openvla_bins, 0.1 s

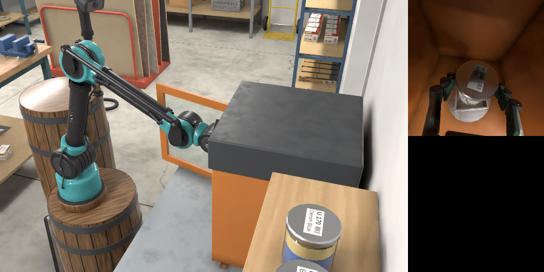R 213 184 1198, 71 70 5, -44 50 -75, 75. Camera 1860, -1 -83 -55

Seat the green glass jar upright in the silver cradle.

127 132 131 128 128 128 145
